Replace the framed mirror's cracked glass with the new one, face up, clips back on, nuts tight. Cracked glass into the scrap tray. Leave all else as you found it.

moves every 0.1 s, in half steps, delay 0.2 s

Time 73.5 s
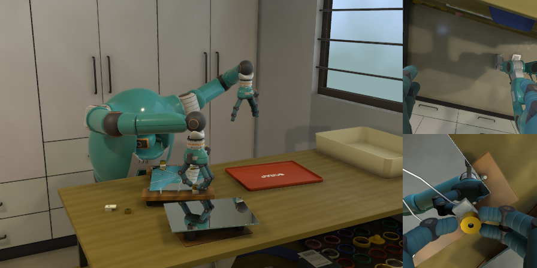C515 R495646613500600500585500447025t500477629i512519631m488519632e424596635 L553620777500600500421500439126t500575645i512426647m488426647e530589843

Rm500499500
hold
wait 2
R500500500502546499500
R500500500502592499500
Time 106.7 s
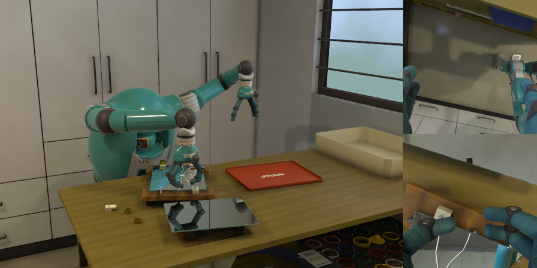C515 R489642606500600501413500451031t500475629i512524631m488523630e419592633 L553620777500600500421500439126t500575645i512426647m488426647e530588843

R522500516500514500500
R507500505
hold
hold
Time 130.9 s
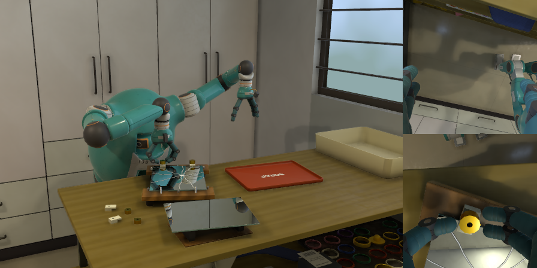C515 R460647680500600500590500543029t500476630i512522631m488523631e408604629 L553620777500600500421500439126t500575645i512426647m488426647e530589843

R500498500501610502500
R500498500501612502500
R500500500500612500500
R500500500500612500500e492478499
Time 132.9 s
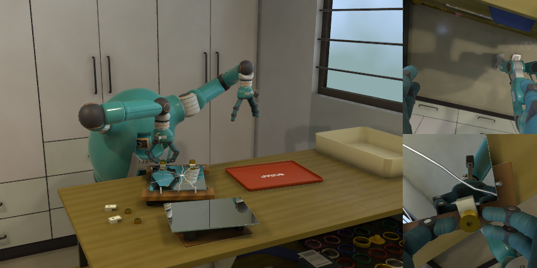C515 R460647680500600500403500526029t500476630i512522631m488523631e404586631 L553620777500600500421500439126t500575645i512426647m488426647e530589843

R500500500500612500500e495480504
R500500500500612500500t500505500i500495500m500496500
R500500500500612500500t500506500m500495500
R500500500502604499500i500495500m500495500
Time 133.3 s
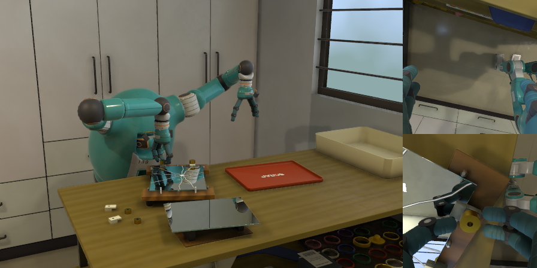C515 R460646680500600500454500589029t500476630i512522631m488523631e403583632 L553620777500600500421500439126t500575645i512426647m488426647e530589843

R500500500502566499500t500503500i500495500m500495500e495488504
R500500500500524500500t500498500i500496500m500495500
Rt500502497i500497498m500497498
Rt500509494i500493495m500494496
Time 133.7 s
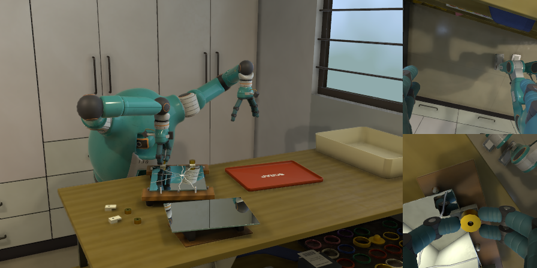C515 R460647680500600500521500598019t500481630i512517631m488517631e403580632 L553620777500600500421500439126t500575645i512426647m488426647e530589843

R500500500500492500500t500514492i500490494m500492495
R500500500500454500500t500510494i500492495m500494496
R500498500500412500500t500509496i500491496m500493497
R500498500500392500500
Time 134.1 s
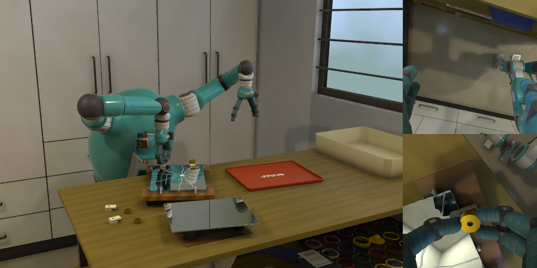C515 R460647680500600500521500598016t500482628i512515630m488515629e403579633 L553620777500600500421500439126t500575645i512426647m488426647e530589843

R500500500498386501500e505512496
R500500500497386500500t500510495i500490495m500492496
R500500500499390498500m500491496
R500500500500388500500
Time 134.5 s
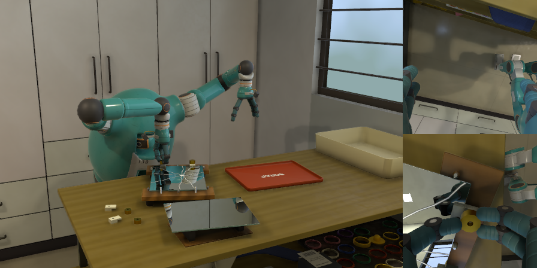C515 R460646680500600500451500587016t500482629i512515631m488515630e404583631 L553620777500600500421500439126t500575645i512426647m488426647e530589843

R500500500500386500500m500492496e503514497
R500500500499388498500
R500500500499390498500
R500500500499388498500t500508496i500491495m500493497
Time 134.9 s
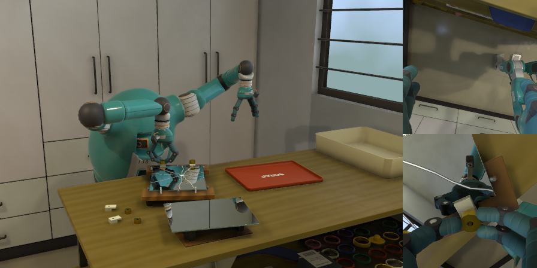C515 R460646680500600500403500522016t500482629i512515631m488515630e404587631 L553620777500600500421500439126t500575645i512426647m488426647e530589843

R500500500500388500500e503514497
R500500500500388500500
R500500500499388498500
R500500500499388498500
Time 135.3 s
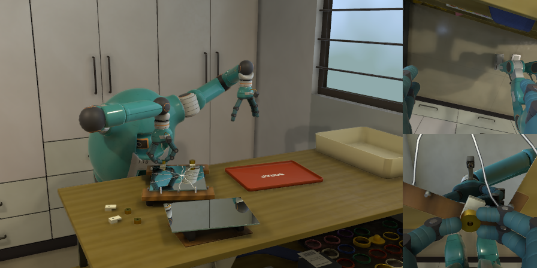C515 R460646680500600500417500444016t500482629i512515631m488515630e405590630 L553620777500600500421500439126t500575645i512426647m488426647e530589843

R500500500500388500500e502514499
R500500500500388500500
R500500500500386500500t500507497i500492496m500494498
R500500500500386500500t500508496i500491495m500493497e504516499
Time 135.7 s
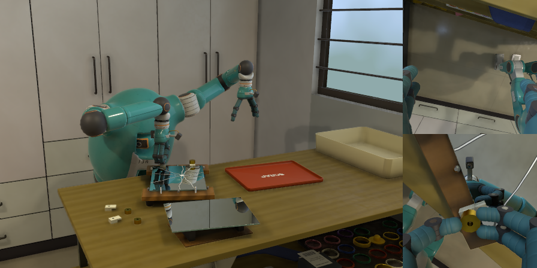C515 R460646680500600500485500401016t500482629i512515631m488515630e406594629 L553620777500600500421500439126t500575645i512426647m488426647e530589843

R500500500500388500500
R500500500500388500500
R500500500500386500500e500516497
R500500500501388502500
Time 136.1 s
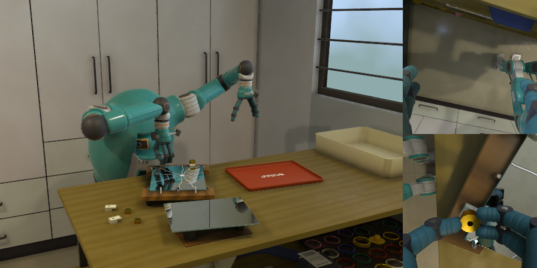C515 R460646680500600499563499422016t500482629i512515631m488515630e406597629 L553620777500600500421500439126t500575645i512426647m488426647e530589842

R501500502501388502500
R501500502500388500500
R498500501500396500500t500506498i500493497m500495498e502512499
R498500501500434500500t500502499i500498499m500498499
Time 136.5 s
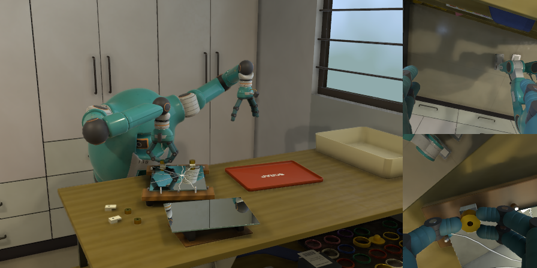C515 R460646680500600500600500494016t500482629i512515631m488515630e407601629 L553620777500600500421500439126t500575645i512426647m488426647e530589843

Rt500499500i500501500m500501500
R500500503500496500500t500498500i500502500m500502500
Rt500497500i500504500m500504500
Rt500496500i500505500m500505500
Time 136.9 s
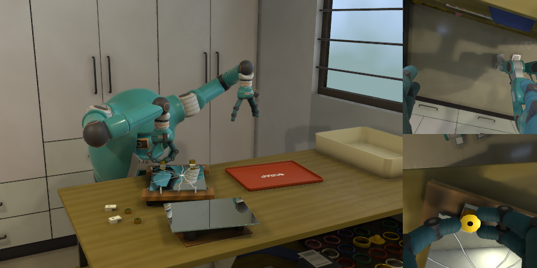C515 R460646680500600500590500543017t500481629i512515631m488515630e408603629 L553620777500600500421500439126t500575645i512426647m488426647e530589843

Rt500495500i500506500m500506500
Rt500497500i500504500
Rt500499500
hold
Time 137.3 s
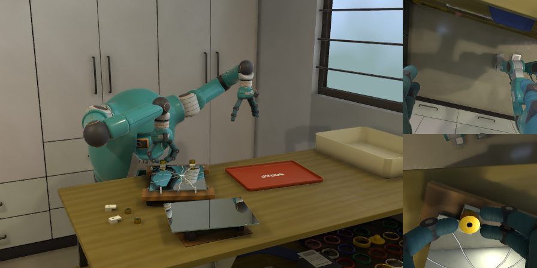C515 R460646680500600500590500543026t500477629i512520631m488520630e408603629 L553620777500600500421500439126t500575645i512426647m488426647e530589843

hold
hold
R500500497501546502500
R500500497501592502500
R500500500500610500500e496482501
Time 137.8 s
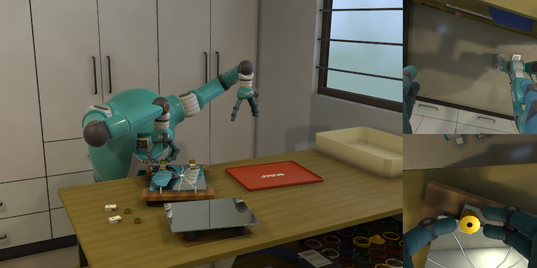C515 R460646680500600500592500540029t500476629i512522631m488523630e408603629 L553620777500600500421500439126t500575645i512426647m488426647e530589843

R500500500500612500500
R500500500500612500500e492478499
R500502500500612500500
R500500500500612500500
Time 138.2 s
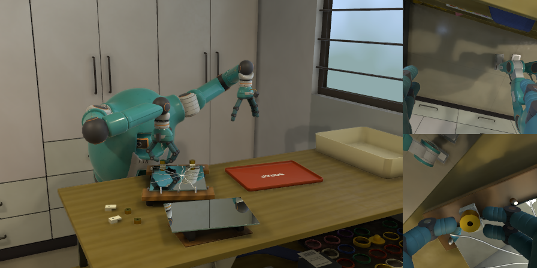C515 R460646680500600500592500461029t500476629i512522631m488523630e407600629 L553620777500600500421500439126t500575645i512426647m488426647e530588843

R500500500500614500500
R500500500500614500500e496480501
R499500498500610500500
R500500497502612499500
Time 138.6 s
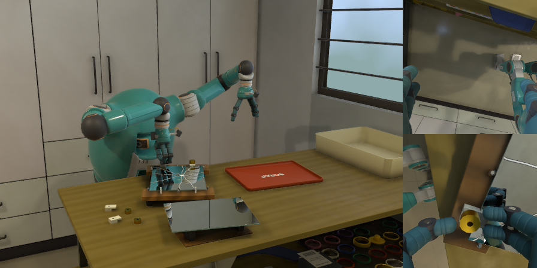C515 R460646680500600500533500406029t500476629i512522631m488523630e406597629 L553620777500600500421500439126t500575645i512426647m488426647e530589843

R500500500502612499500e494484502
R500500500500612500500
R500500500500612500500e498480504
R500500500501614502500
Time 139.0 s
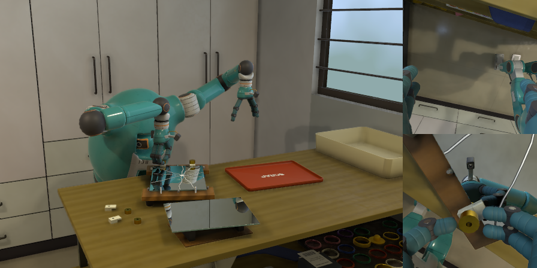C515 R460646680501600500454500411029t500476629i512522631m488523630e405593629 L553620777500600500421500439126t500575645i512426647m488426647e530589843

R500500500503612500500
R502500499500612500500e494478502
R502500499500612500500
R500498500500614500500
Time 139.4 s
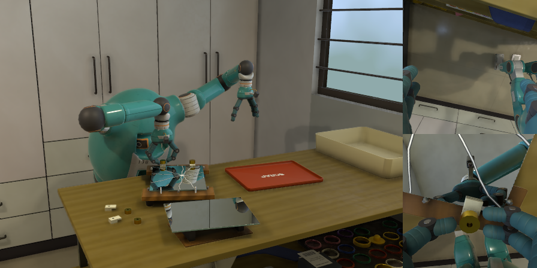C515 R460646680500600500403500475029t500476629i512522631m488523630e404590630 L553620777500600500421500439126t500575645i512426647m488426647e530589843

R500500500500612500500
R500500500500610500500e498482504
R500500500500612500500
R499500498502612499500
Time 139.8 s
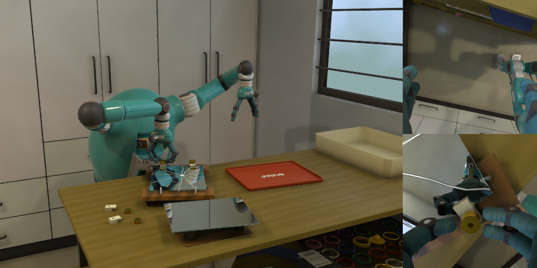C515 R460646680500600500416500554029t500476629i512522631m488523630e404586631 L553620777500600500421500439126t500575645i512426647m488426647e530589843

R500500500502614499500t500505500i500495499m500496500e494480505
R500500500501612502500t500506500m500495500
R502500499501604502500i500495500
R502500499500568500500t500503500i500495500m500495500
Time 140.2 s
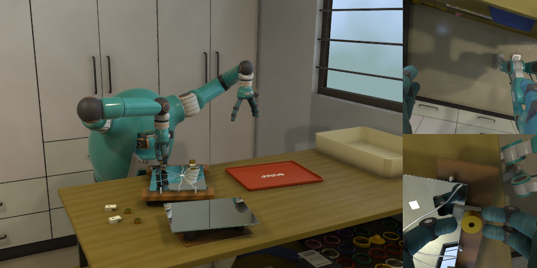C515 R460646680500600500483500599025t500478629i512521631m488521630e403582632 L553620777500600500421500439126t500575645i512426647m488426647e530589843

Rt500502500i500495500m500495500
Rt500502500i500501500
Rt500501498i500497498m500498499
R499500498500492500500t500506496i500493496m500495497
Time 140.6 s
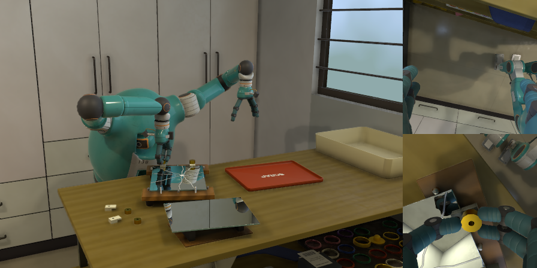C515 R460646680500600500523500597017t500482630i512517631m488516631e403580632 L553620777500600500421500439126t500575645i512426647m488426647e530589843

R499500498500454500500t500509494i500490495m500492495
R499500498500412500500e500510497
R499500498500392500500t500509495i500490495m500491495
R499500498500388500500i500489495
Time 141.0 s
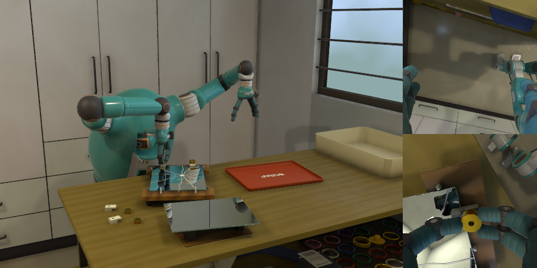C515 R460646680500600500501500600016t500483628i512517630m488516630e403581632 L553620778500600500421500439126t500575645i512426647m488426647e530589843

R499500498497386500500t500511495i500487495m500489495
R497500497497386500500i500488495e500510497
R497500497500386500500t500510495
R497500497500386500500
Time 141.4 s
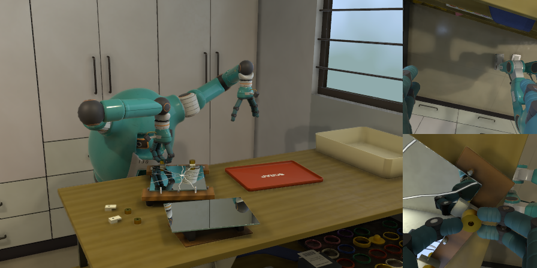C515 R460646680500600500428500569015t500483628i512516631m488515630e404585631 L553620778500600500421500439126t500575645i512426647m488426647e530589843

R497500497499386498500t500509495i500490495m500491495
R499502496499386498500m500492495e499516496
R499502496497386500500t500508496i500491496
R499500496497388500500m500493496
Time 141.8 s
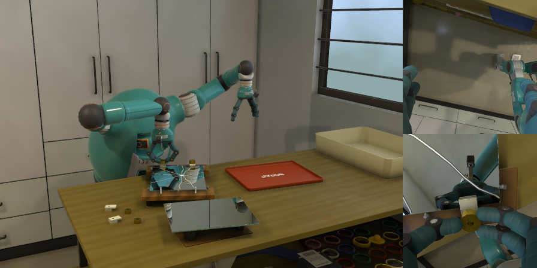C515 R460646680500600500400500493015t500483629i512516631m488515631e404588630 L553620778500600500421500439126t500575645i512426647m488426647e530589843

R499500496500388500500t500508496i500492496
R500500494500386500500e499518496
R500500494500386500500t500508496
R502500496500386500500e500514497
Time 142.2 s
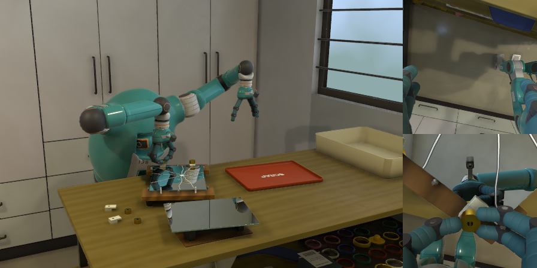C515 R460646680500600500438500422015t500483629i512515631m488515630e405592630 L553620778500600500421500439126t500575645i512426647m488426647e530589843

R502500496502386499500i500493497
R500500497502386499500m500494497
R500500497500386500500e500514497
R502500499500386500500
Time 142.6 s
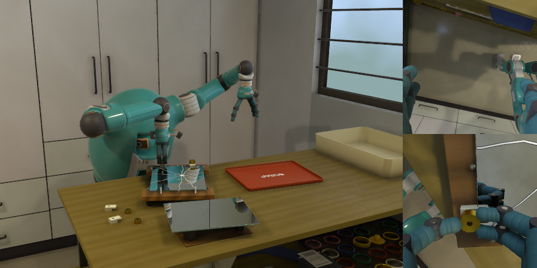C515 R460646680500600500515500401015t500482629i512515631m488514630e405595629 L553620778500600500421500439126t500575645i512426647m488426647e530589843

R502500499500386500500
R502500499500386500500
R502502499500388500500e504516499
R502500499500390500500
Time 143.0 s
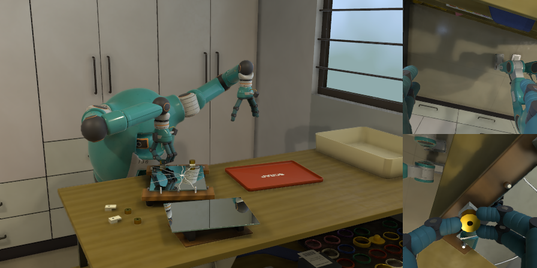C515 R460646680500600500584500446015t500482629i512515631m488514630e406598629 L553620777500600500421500439126t500575645i512426647m488426647e530589843

R500500500500388500500
R500500500500394500500t500506497i500495497m500496497
R500500500500434500500t500502499i500498499m500498499
R500502500498474501500t500499500i500501500m500501500
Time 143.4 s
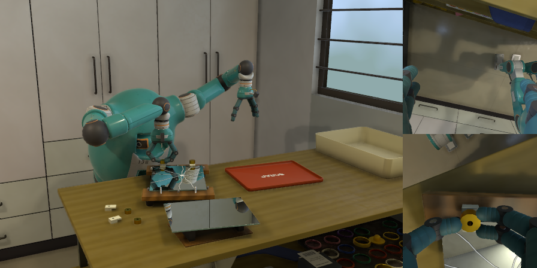C515 R460646680501600500597499524015t500482629i512515631m488514630e407602628 L553620777500600500421500439126t500575645i512426647m488426647e530589843

Rt500498500i500502500m500502500
Rt500496500i500503500m500504500
R500500500t500495500i500504500m500505500
Rt500495500i500506500m500506500
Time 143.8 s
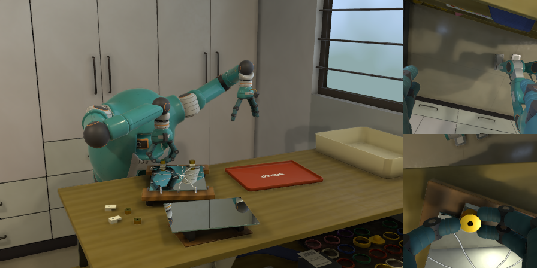C515 R460646680500600500590500543019t500481629i512517631m488516630e408604629 L553620777500600500421500439126t500575645i512426647m488426647e530589843

Rt500498500i500504500
hold
hold
hold
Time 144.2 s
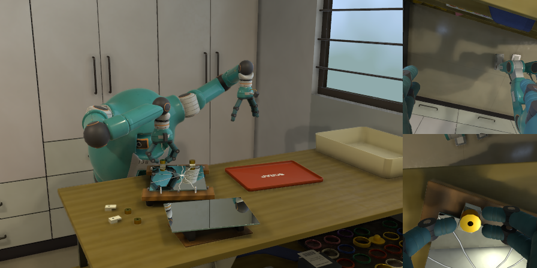C515 R460646680500600500590500543029t500476629i512522631m488522631e408604629 L553620777500600500421500439126t500575645i512426647m488426647e530589843

hold
R500500500502546499500e496490501
R500500500502592499500
R500500500500610500500e496480501
R500500500501612502500
R500500500500612500500
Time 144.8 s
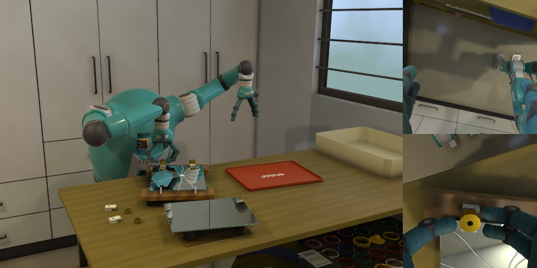C515 R460646680500600500599500511029t500476629i512522631m488522631e407602629 L553620777500600500421500439126t500575645i512426647m488426647e530589843

R500500500500614500500e496480501
R500500500500612500500
R500500500502612499500
R500500500502612499500e494482502
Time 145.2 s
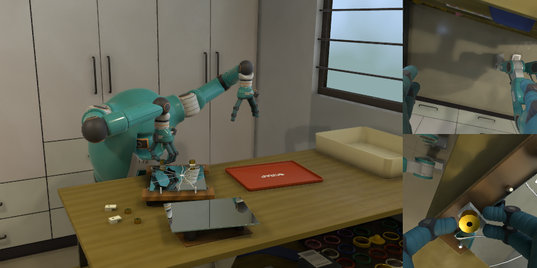C515 R460646680500600500576500435029t500476629i512522631m488522631e406598629 L553620777500600500421500439126t500575645i512426647m488426647e530589843

R500500500500612500500
R500500500500612500500
R500500500500612500500e497482503
R500500500500612500500
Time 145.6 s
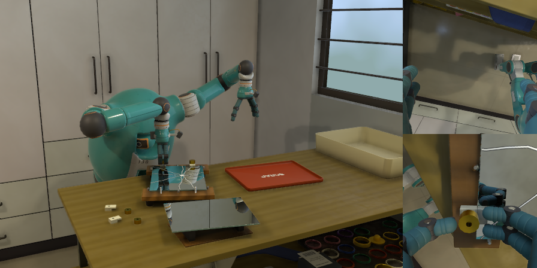C515 R460646680501600500503500400029t500476629i512522631m488522631e405595629 L553620777500600500421500439126t500575645i512426647m488426647e530589843

R500500500500612500500
R500500500502612499500e494484502
R500500500502612499500
R500500500500610500500e498480504
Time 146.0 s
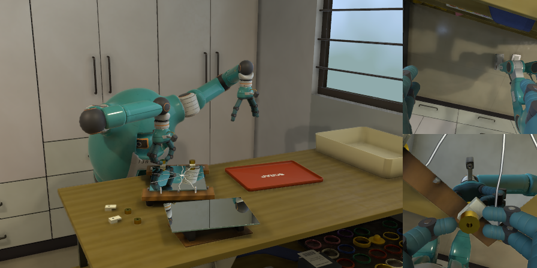C515 R460646680500600499428500431029t500476629i512522631m488522631e405591630 L553620777500600500421500439126t500575645i512426647m488426647e530589843

R500500500501610502500
R501500502500612500500
R500500500500612500500e495478504
R500500500502612499500
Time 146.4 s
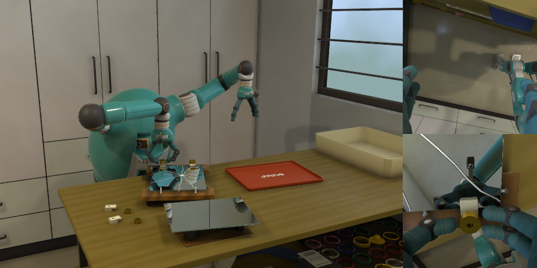C515 R460646680500600500400500506029t500476629i512522631m488522631e404587630 L553620777500600500421500439126t500575645i512426647m488426647e530589843

R500500500502612499500
R500500500501614502500
R500500500501612502500t500505500i500495499m500496500e500482506
R500500500500612500500t500506500m500495500
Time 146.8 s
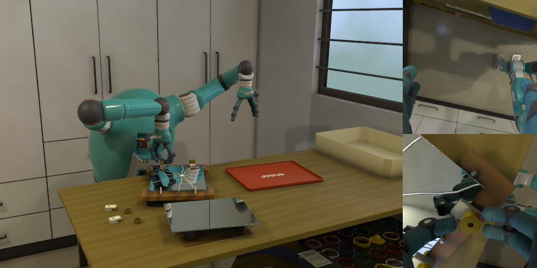C515 R460646680500600500437500578029t500476629i512522631m488522631e403584631 L553620777500600500421500439126t500575645i512426647m488426647e530589843

R500500500500604500500i500495499m500495500
R500500500500564500500t500503500i500495500m500495500
R500500500500524500500t500498500i500500501m500499500
Rt500502498i500498499m500498499
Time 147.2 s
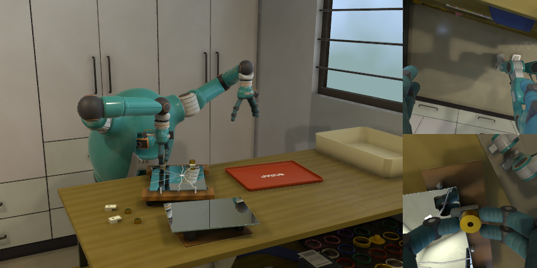C515 R460646680500600500513500599020t500481629i512518630m488518631e403581632 L553620777500600500421500439126t500575645i512426647m488426647e530589843

Rt500509495i500493496m500493496
R500500500500492500500t500515491i500488493m500488493
R500500500500454500500e500500500
R500498500500412500500t500514492i500487494m500487494
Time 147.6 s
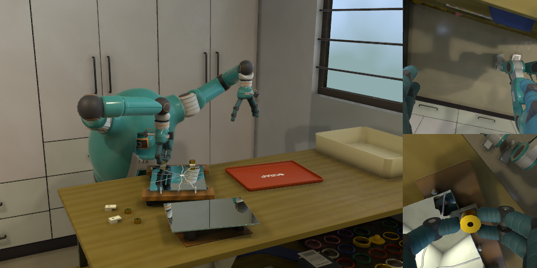C515 R460647680500600500524500597017t500482628i512516630m488515630e403580632 L553620777500600500421500439126t500575645i512426647m488426647e530589843

R500498500499392498500m500488494
R498500501499388498500t500513493i500488494
R498500501498388501500t500512494i500489495m500489495e505514496
R500500500498388501500t500511494m500490495
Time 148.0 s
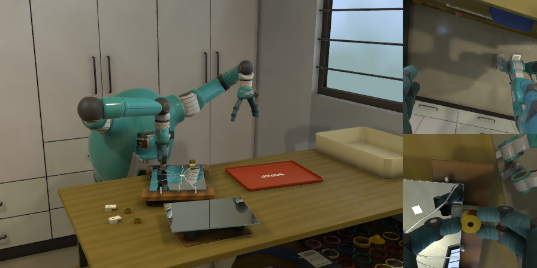C515 R460646680500600500471500596016t500483629i512516630m488515630e403582632 L553620777500600500421500439126t500575645i512426647m488426647e530588843

R500500500500388500500t500510494i500490495
R500500500499386498500t500510495i500491496m500491496e502516496
R500500500499388498500t500509495m500492496
R499500498499388498500
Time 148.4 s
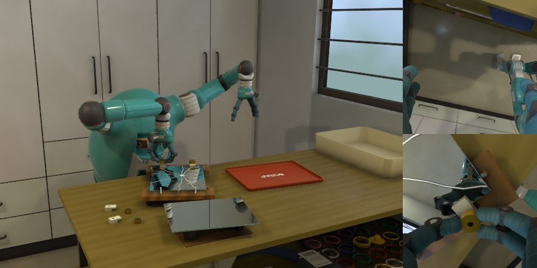C515 R460646680500600500410500543015t500483629i512515630m488515630e404586631 L553620778500600500421500439126t500575645i512426647m488426647e530589843

R499500498500388500500i500492496e500514497
R500500500500388500500
R500500500500388500500m500493496
R500500500499388498500t500508496
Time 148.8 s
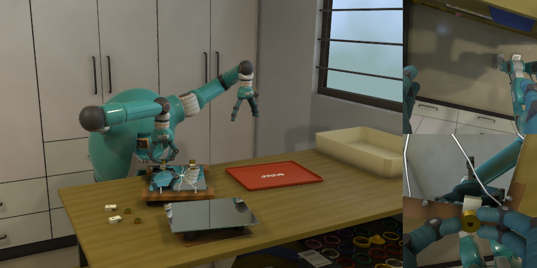C515 R460646680500600500407500462016t500483629i512515630m488515630e405589630 L553620778500600500421500439126t500575645i512426647m488426647e530589843

R500500500499388498500e500512497
R500500500500388500500
R502500499501388502500
R502500499500388500500
